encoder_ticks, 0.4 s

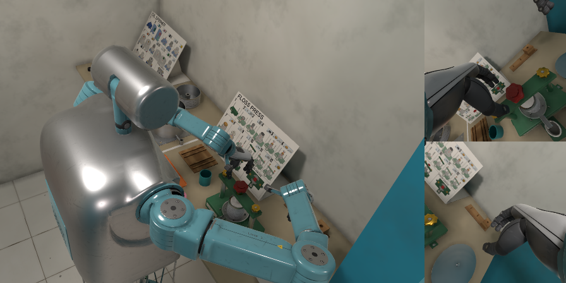R joints 91 55 -105 109 51 -51 59, 509 -233 288, 0 -1 -100, 98 20 0, 43, tips 15 18 124, 24 76 126, 6 76 126. L joints 58 17 -74 108 22 -95 74, 453 14 271, 1 0 -100, -100 4 -1, 58, tips 15 -10 124, 24 -83 126, 7 -83 125. Torso joints 434. Base. Camera -200 -653 1264, 45 58 -68, 84 -53 10
3082,2671,850,3288,2625,1467,2722,43,15,18,124,24,76,126,6,76,126,2712,2241,1207,3277,2302,969,2894,58,15,-10,124,24,-83,126,7,-83,125,434,0,0,2048

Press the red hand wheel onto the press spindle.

3082,2671,851,3288,2625,1467,2722,44,16,18,124,24,76,126,6,76,126,2715,2471,1266,3482,2419,1011,2805,59,16,-9,124,24,-83,126,7,-83,125,434,0,0,2048
